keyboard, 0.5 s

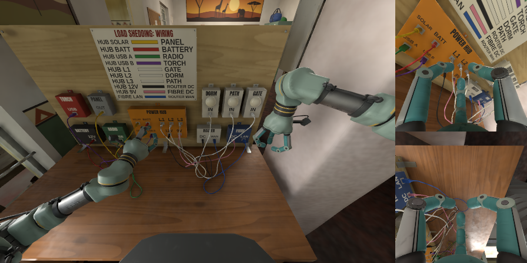R 274 351 378, 0 100 0, -50 0 -87, 25, tips 0 -20 132, 18 10 132, -18 10 132. L -217 352 472, 17 -3 99, 17 -98 -6, 32, tips 0 24 146, 21 -12 147, -21 -12 147. Base. Head 0 36. Camera 608, 0 59 81, 100 0 0

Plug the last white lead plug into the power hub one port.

L> a12 r2 s26 k1 e5
